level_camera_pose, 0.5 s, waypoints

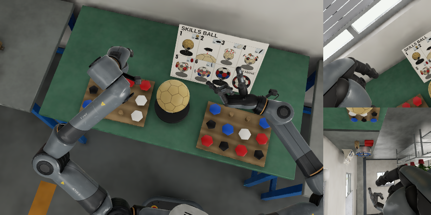R 207 990 445, -57 -50 66, -77 60 -21, 71, tips 17 -13 122, 29 105 124, 6 44 75, -13 40 67. L -122 971 470, 0 100 0, -13 0 -99, 71, tips 17 13 122, 29 -105 124, 6 -44 75, -13 -40 67. Base. Camera 2334, 0 95 33, 100 0 0
R552748361443450566423560479071t500500500i500500500m500500500r500500500 L469743368500600500487500401071t500500500i500500500m500500500r500500500 B500500500

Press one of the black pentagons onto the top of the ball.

R572788377482534592414448502071
